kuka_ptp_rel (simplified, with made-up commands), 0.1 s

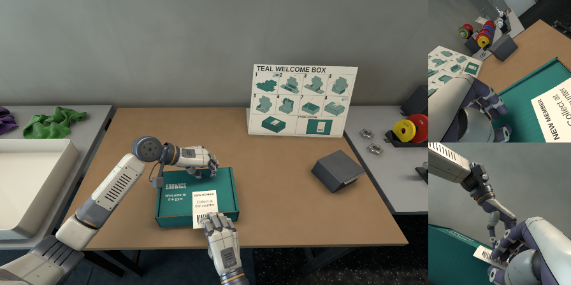R joints -14 22 -60 109 -109 -39 117, 339 52 78, 73 44 -51, 53 10 84, 12, tips 16 34 123, 21 59 125, 4 63 125, -13 64 122, -28 60 110. L joints 18 26 -24 102 71 -67 -48, 493 68 99, 9 -30 -95, -27 91 -32, 14, tips 14 -33 123, 21 -62 125, 4 -63 125, -12 -63 121, -27 -65 109. Torso joints 741. Base. Head 6 48. Camera 125 7 671, 67 7 -74, 10 -99 0

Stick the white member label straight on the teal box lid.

R: PTP_REL {A1 -0.17, A2 0.06, A3 0.12, A4 0.44, A5 0.26, A6 0.18, A7 -0.44}
R: GRIP(7.4)
R: SET_thumb({thumb_x 0.0, thumb_y 1.1, thumb_z -0.3})
R: SET_middle({middle_x 0.0, middle_y -1.4, middle_z -0.7})
L: GRIP(36.7)
